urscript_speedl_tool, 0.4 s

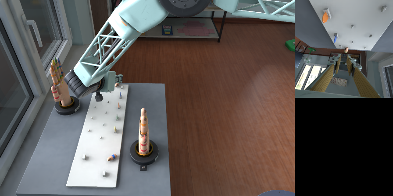R -149 689 900, 22 55 80, -97 4 24, 26. Base. Camera 1544, 0 67 74, 100 -1 0

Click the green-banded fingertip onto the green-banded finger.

speedl(in_tool([0.006, 0.007, 0.014, -0.06, -0.10, 0.03]), a=5)
rq_move(217)
set_base([0.000, 0.000, 0.000])
